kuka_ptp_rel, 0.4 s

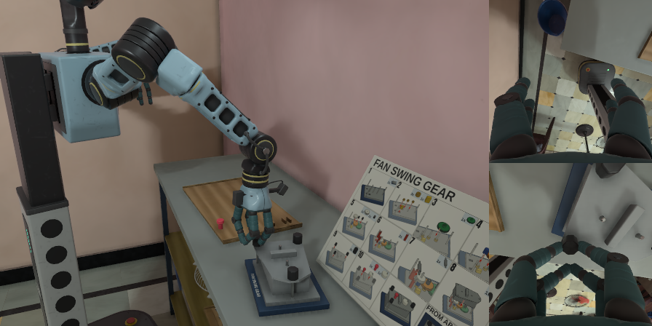R joints 18 115 -64 104 109 -50 81, 244 -569 96, -9 1 -100, -5 -100 0, 16, tips 18 -16 131, 19 16 130, -19 5 127, -19 -5 127. L joints 113 89 -96 129 -78 103 -48, 342 334 298, 0 0 -100, 0 -100 0, 112, tips 19 66 131, 19 -66 131, -19 -66 131, -19 66 131. Torso joints 742. Base. Camera -239 -1246 555, 54 78 -31, 82 -57 -1

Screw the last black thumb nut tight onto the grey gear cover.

R: PTP_REL {A1 -3.56, A2 0.75, A3 2.00, A4 -0.12, A5 6.46, A6 3.04, A7 41.80}
R: GRIP(0.9)
